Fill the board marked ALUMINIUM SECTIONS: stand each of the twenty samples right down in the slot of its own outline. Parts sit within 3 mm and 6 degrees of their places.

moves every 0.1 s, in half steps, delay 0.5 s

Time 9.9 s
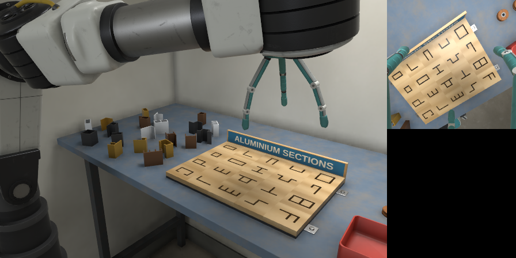C520 R555558424513599503474507404175t500404700i583548700m417548700e528496336

hold
R499496501
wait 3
R486496506500498500500t500503500i498499500m502499500
R473496510500496500500t500508500i493496500m507496500
R449498522501490501500t500512500i490494500m510494500
R428498535501486501500t500511500i490495500m510495500
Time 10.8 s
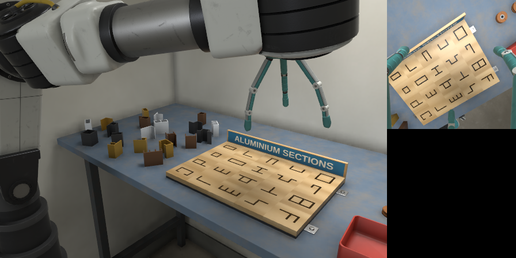C520 R555558424514599503474507404175t500404700i583548700m417548700e527497335

R399498549500480503500t500511500i490495500m509495500e510484530
R378496561499476504500t500511500i491495500m509495500e514472545
R362496568499474504500t500511500i491494500m509494500
R354496571499472504500t500511500i491494500m509494500
R352498569499470504500t500511500i491494500m509494500
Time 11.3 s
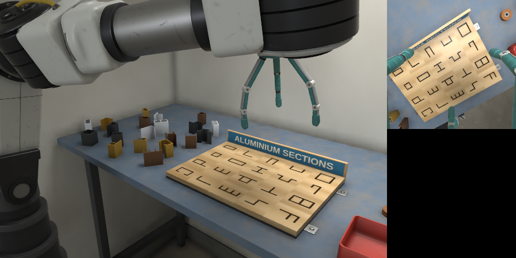C520 R550558426513599504478507403157t500415700i574542700m426542700e528496336

R351498571499470504500t500511500i490495500m510495500
R352498572499470504500t500511500i490495500m510495500e510464610
R351498571497472506500t500511500i490495500m510495500e504462622
R351498571497472506500t500511500i490494500m510494500e496462630
R351498571497472506500t500512500i490494500m510494500e487468638
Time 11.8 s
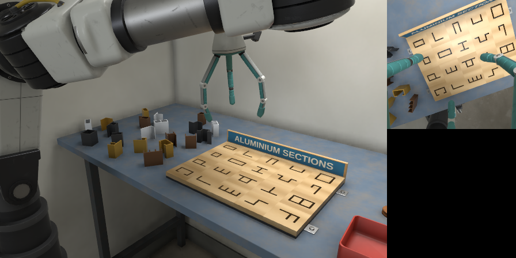C520 R523558440510599505496506400122t500434700i559534700m441534700e531490348

R352498572499470504500t500512500i490494500m510494500e477472643
R352498572499470504500t500512500i490494500m510494500e466476645
R352498572499470504500t500505500i491495500m509495500e453478647
R352498572499472504500t500504500i495497500m505497500
R351498571499472504500t500504499i497498499m503498499
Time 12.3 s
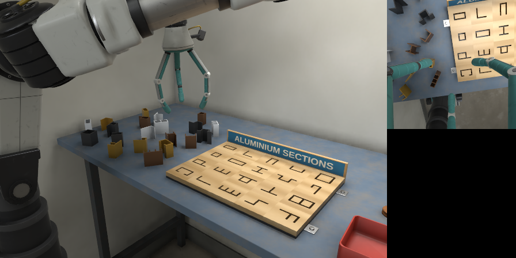C520 R491558456507600505518504402085t500453700i542525700m457525700e533482375

R351502571497472503500t500511498i490494497m510494497
R351510571497470503500t500499500i499500500m501500500
R354522571497470503500t500496501m498501501e405512629
R358538569499472504500e404520616
R366552564499474504500e403532607
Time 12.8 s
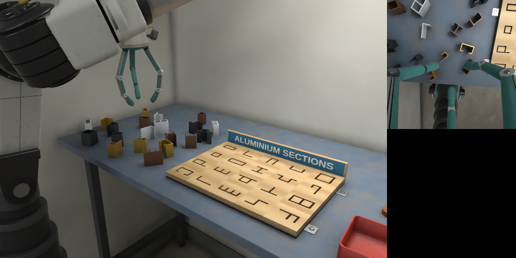C520 R459558472503600504539502408056t500466700i530517700m470517700e525475409

R385562554499478504500i501500500
R409564544499482501500
R439564529500488500500
R463564517
R483562505
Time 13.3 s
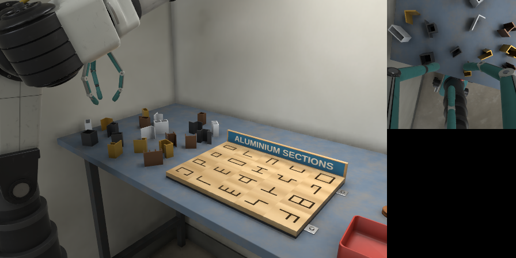C520 R428563488501600501558500418053t500467700i528517699m472516699e505475440

R494556500501500501500
R497542500
R499528499
R499514499
R499506499
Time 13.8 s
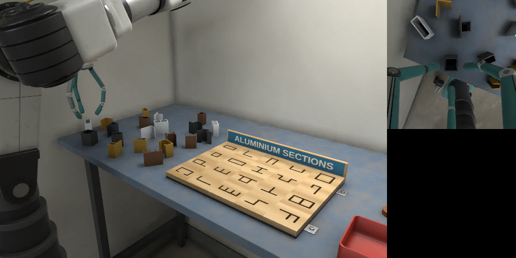C520 R412577496500600500566500425053t500467700i528517699m472516699e489484456

hold
hold
hold
hold
hold
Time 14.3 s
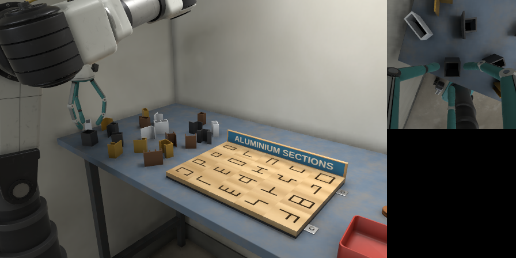C520 R412585496500600500566500425053t500467700i528517699m472516699e489489457

R499500499
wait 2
R497502497
R499508496
R497518494
R499528496
R497534497
R499534499
R497526500
R497518500
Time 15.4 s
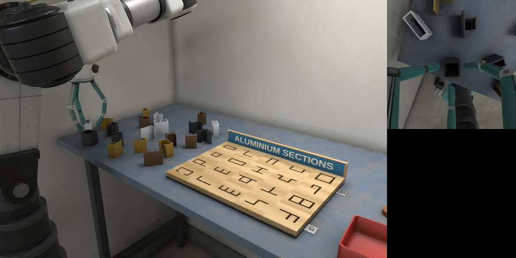C520 R412585496500600500566500425053t500467700i528517699m472516699e489489457

R497510500
hold
hold
hold
R499498499t500503500i498499500m502499500
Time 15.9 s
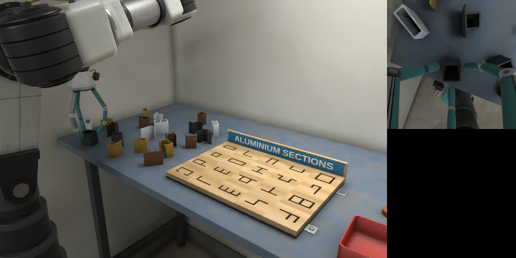C520 R412592495499600500566500425053t500467700i528517699m472516699e489493458

Rt500509500i493496500m507496500
Rt500512500i490494500m510494500
Rt500506500i495497500m505497500
Rt500503498i496496498m503499499
Rt500507497i490491496m506497497
Ri491491496
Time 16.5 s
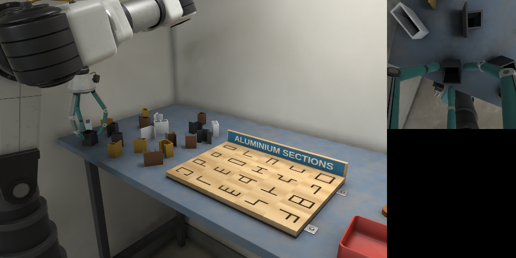C520 R412594495500600500566500425052t500468700i528516699m472516699e489494459

Rt500509498i489490497m507496498
Rt500506499i493492498m503498500
Rm503499500
hold
hold
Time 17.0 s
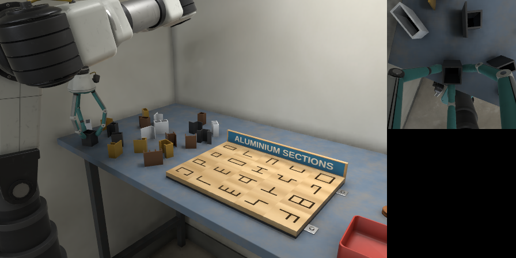C520 R412594495500600500566500425038t500474699i523515699m481511699e489494459

R497488500
R499476499
R506454497
R517438492
R537428483500502500500
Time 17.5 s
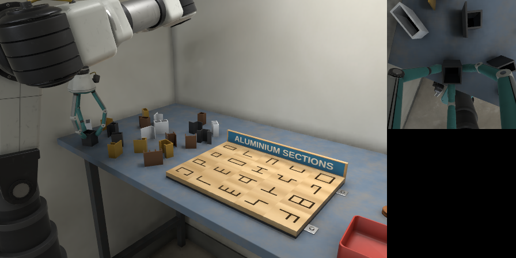C520 R412594495500600500566500425038t500474699i523514699m481511699e489494459

R560430472500504500500t500507499i492491498m504498499
R589446460499506499500t500508498i491490497m505498498
R612466452499508499500t500509498i490489497m506497498
R632484443499510499500i489489496e604486398
R641492441500510500500e607494386
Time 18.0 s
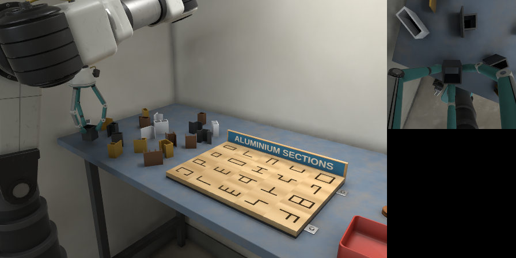C520 R413587495500600500566500425038t500474699i523514699m481511699e490490457

R643496438500510500500t500508498i491491497m503498499e603502374
R642498436497510500500t500507499i493492498m501499500e595508368
R645500436497510500500e586512359
R643498438499510499500t500507498i492492497e574516355
R643498438499510499500e559514352
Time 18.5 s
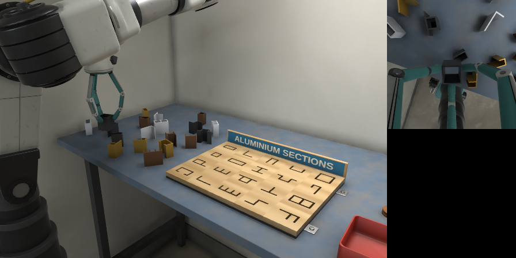C520 R433577486500600500563500422037t500474699i524514700m482511698e507484441

R642498439499510499500
R642498439499510499500
R642498439499510499500
R643498438499510499500
R643498438499510499500e508522369
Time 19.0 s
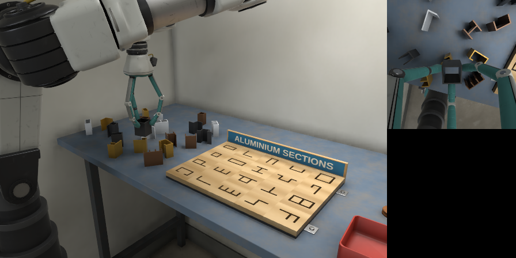C520 R465577472499600500556501417038t500474700i524514700m481511699e527485411

R643498438499510499500
R645496439500510497500
R643498441500510497500
R643498438499510499500
R643498438499510499500e491518431
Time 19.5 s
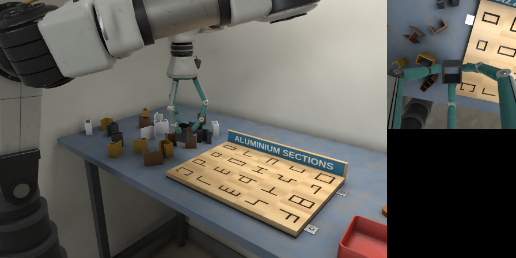C520 R497577458499600500550501413038t500474699i524514699m481511699e535490380

R643496438497510497500e488512445
R643496438497510497500e489508457
R642496439500510497500
R641498441500510497500
R632498443500510497500t500508498i491491497m503499499
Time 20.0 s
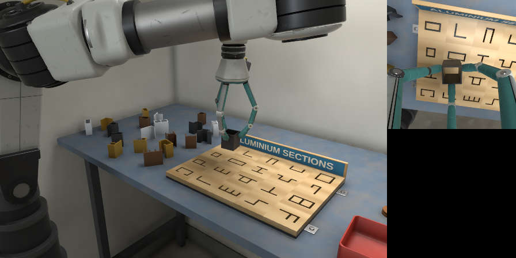C520 R529577445499600500543501410038t500474699i524514699m481511699e534496356

R615502452499508499500i490490496
R592508460499508499500t500509498m504498499
R564522471i489490496m504497499
R541530482
R520530492
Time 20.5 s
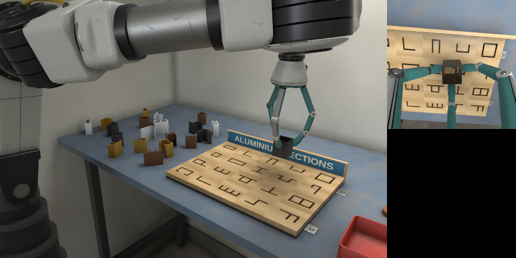C520 R561577431499600500536500407038t500474699i524514699m481511699e532498347

R506522497t500508498i491491497m502499499
R497510500t500506499i493492498m501500500
hold
Rt500507499i492492498
Ri491491497
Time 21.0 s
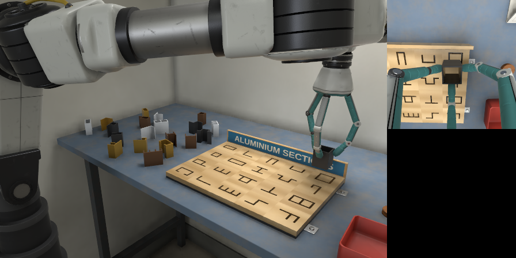C520 R580581422499600499531500405037t500475699i523514699m481511699e533501348

hold
hold
hold
Rt500508498m502498499
R496496501
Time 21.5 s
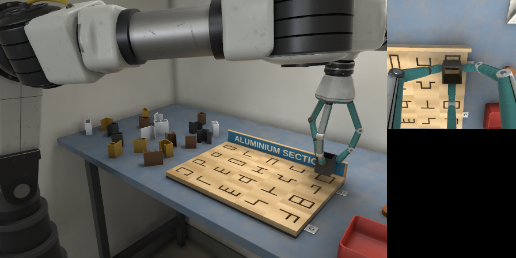C520 R581584422499600499531499405038t500474700i524514699m481512699e533502348

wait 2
R501504501501502499500
R506510503501504499500e503500509
R506516503
R503514503
R499514501
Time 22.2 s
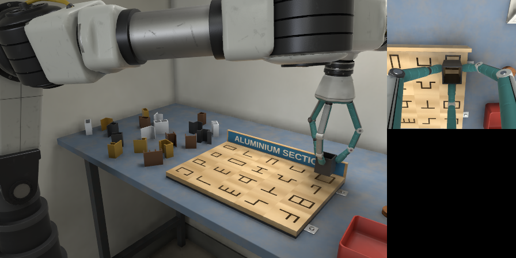C520 R581584422499600499531499405038t500475700i523514699m481511699e533502348

R497512500
R497510500501500499500
R497506500
R497508500
R497508500
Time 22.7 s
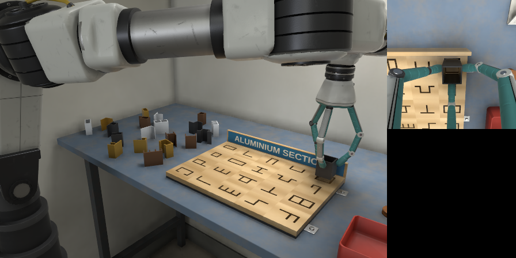C520 R582587423500600499530500405038t500475700i523514699m481511699e533502349

R497510500
R497508500
R496506499
R497504500
hold
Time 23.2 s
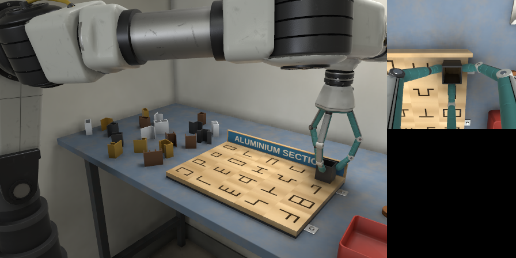C520 R583590423500600500530500405038t500475700i523514699m481511699e533503349

R497498500
hold
Rm502500500
hold
Rt500506499i493493498
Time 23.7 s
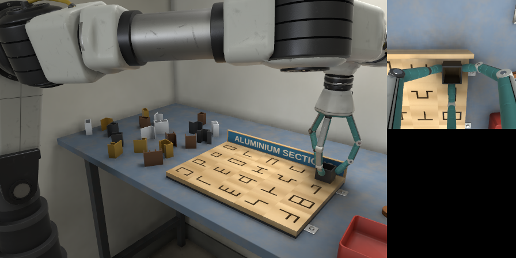C520 R583592423500600500530500405038t500475700i523514699m481511699e533503349

R497498500t500502500i498498500m500499500
Rt500499500i501500500m499500500
R497500500t500499500i501500500
Rt500498500i502500500m498501500
Rt500498500i502501500m497501500
R497494500t500495500i504502500m494503500
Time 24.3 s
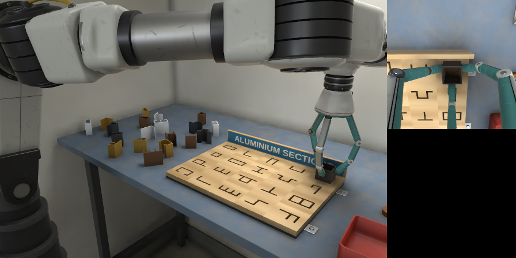C520 R583592423500600500530500405038t500475700i524515699m481512699e533504349

R494486500i503501500m494503500
R493474501i501500500
R483462505500494500500i499499500
R469454514500486500500
R446462525500472500500
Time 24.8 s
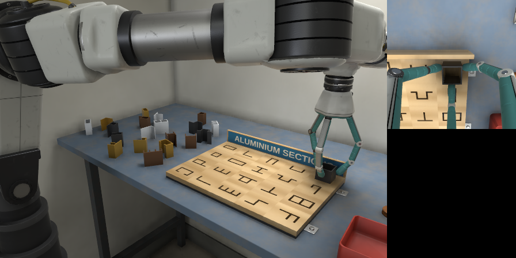C520 R583593423500600500530500405044t500471700i526516700m478513699e533504349

R422474537500460500500
R396488548499446501500e501490507
R378494558499436501500
R365496565500430500500
R361496567500428500500
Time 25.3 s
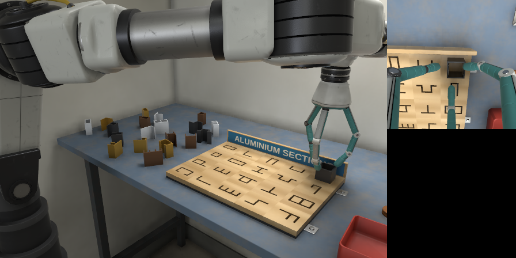C520 R580586424500600500534500406051t500468700i528516700m473516699e533502348

R358498566501428501500
R358498566500426503500e511492554
R356498568500426503500e511486562
R358496566500426500500e509482575
R358496567500428500500
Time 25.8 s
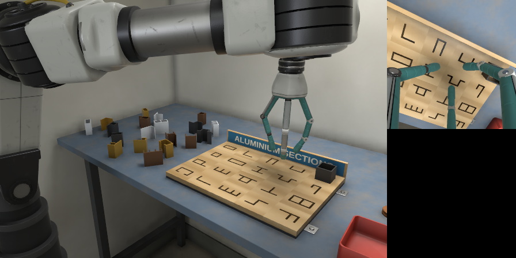C520 R556584436501600500571500430051t500468700i528516700m473516699e533500350

R359496568501426501500
R359498568500426503500
R361498567500428503500e496490607
R365498562500432500500
R375498558500436500500
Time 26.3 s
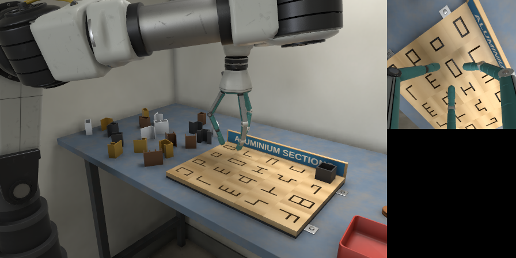C520 R526584451501600500598499478051t500468700i528516700m473516699e536497362

R395498547501446501500
R418498539501458501500
R446500525501472501500
R466500514500482500500
R484500507
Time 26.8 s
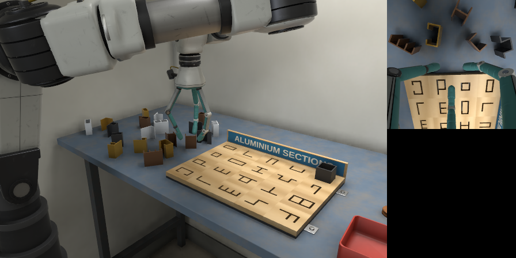C520 R496584466500600500595500532051t500468700i528516700m473516699e536494386

hold
hold
hold
hold
R497498500
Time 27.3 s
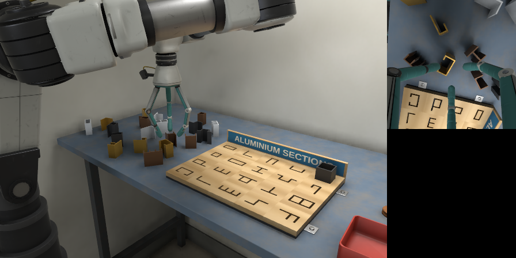C520 R482585472500600500583500556051t500468700i528516700m473516699e533494402

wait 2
R499504499t500506500i495497500m504498501
R499508499t500512500i490494500m509495501
R499520499t500513500i489494500m510494500
R499528499t500503499i497498499m503498499e504510496
R499534499t500507498i492495497m509495497
R499534499t500501500i500499500m501500500
R497526500t500504499i495497499m505497499
R497518500t500507498i492495498m508495498
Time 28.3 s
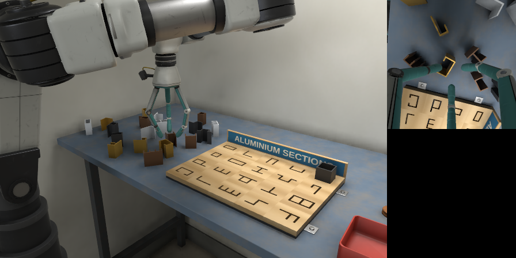C520 R482585472500600500583500556040t500474700i523513700m477513700e533495402

Rt500499500i500501500m500500501
R497502500t500502500i498499500m502499500
Rt500496502i505503502m496503502
hold
Rt500498501
